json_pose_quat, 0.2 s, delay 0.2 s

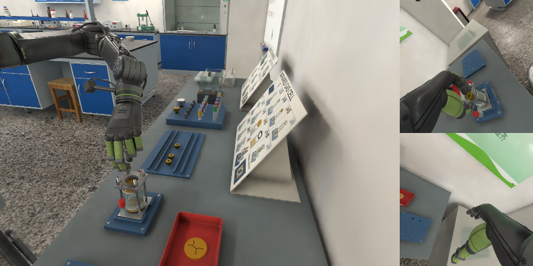R 501 -147 424, 0 0 -100, 100 0 0, 96, tips 15 -12 123, 21 106 124, 4 106 125, -13 107 122, -28 104 102. L 434 276 140, 12 -3 -99, -39 92 -8, 25, tips 15 -27 124, 24 -67 125, 6 -67 126, -10 -40 66, -21 -39 59. Base. Camera 787 -55 467, -38 79 -48, 90 44 1
{"right": {"position": [0.501, -0.147, 0.424], "rotation": [0.001, -0.707, -0.707, 0.001], "gripper": 0.096, "thumb": [0.015, -0.012, 0.123], "index": [0.021, 0.106, 0.124], "middle": [0.004, 0.106, 0.125], "ring": [-0.013, 0.107, 0.122], "little": [-0.028, 0.104, 0.102]}, "left": {"position": [0.434, 0.276, 0.140], "rotation": [0.058, -0.203, 0.977, -0.028], "gripper": 0.025, "thumb": [0.015, -0.027, 0.124], "index": [0.024, -0.067, 0.125], "middle": [0.006, -0.067, 0.126], "ring": [-0.010, -0.040, 0.066], "little": [-0.021, -0.039, 0.059]}, "base": [0.000, 0.000, 0.000]}

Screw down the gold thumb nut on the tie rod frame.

{"right": {"position": [0.501, -0.148, 0.423], "rotation": [0.002, -0.707, -0.707, 0.001]}, "left": {"position": [0.432, 0.274, 0.139], "rotation": [0.064, -0.448, 0.891, -0.013], "index": [0.024, -0.067, 0.126]}}
